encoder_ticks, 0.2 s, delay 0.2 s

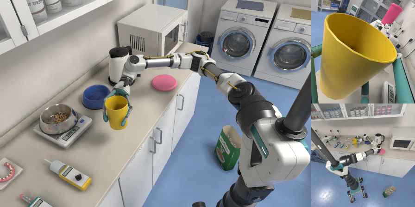R joints 49 76 -40 99 147 -56 23, 591 -260 1095, 34 91 -26, 94 -35 -2, 47, tips 0 -69 201, 11 6 199, 0 7 198. Torso joints 352. Base. Camera 439 397 1798, -6 -73 -68, -100 7 1
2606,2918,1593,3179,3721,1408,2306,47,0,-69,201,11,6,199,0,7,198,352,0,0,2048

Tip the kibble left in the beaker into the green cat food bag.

2608,2917,1593,3178,3720,1404,2309,31,0,-52,203,9,-2,198,7,-9,193,352,0,0,2048
